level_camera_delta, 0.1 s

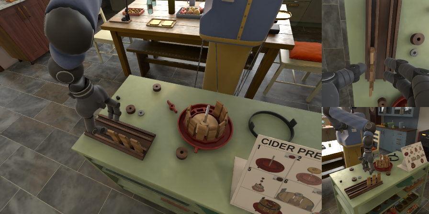R -243 475 332, 3 100 6, 44 -6 90, 36, tips 0 -30 176, 15 28 178, -15 28 178. Camera 652, -7 77 64, 100 9 0

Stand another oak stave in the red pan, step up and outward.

R492517498499497501501t500500500i500500500m500500500
